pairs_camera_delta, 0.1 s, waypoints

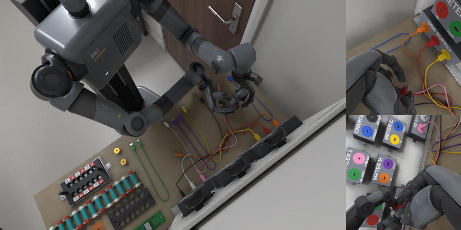R 244 -35 814, 93 24 -29, -22 97 9, 1, tips 16 36 122, 24 54 125, 6 54 124, -13 42 57. L 254 -33 810, -29 81 51, -77 11 -63, 14, tips 17 -25 108, 26 -67 109, 6 -44 73, -13 -40 65. Base. Camera 911, -8 -33 -94

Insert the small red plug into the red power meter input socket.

R: position x=+0 y=+0 z=+0 grip=-1 thumb thumb_x=+7 thumb_y=+38 thumb_z=-20 index index_x=-2 index_y=-24 index_z=-13 middle middle_x=+0 middle_y=-18 middle_z=-11 ring ring_x=+0 ring_y=+1 ring_z=-1 | L: position x=+9 y=-22 z=-13 rotation rx=-0.1 ry=+0.0 rz=+0.2 grip=-1 thumb thumb_x=+0 thumb_y=+0 thumb_z=+0 index index_x=+0 index_y=+0 index_z=-1 middle middle_x=+0 middle_y=+0 middle_z=+1 ring ring_x=+0 ring_y=+0 ring_z=+1 | base forward=+0 left=+0 turn_left=+0.0
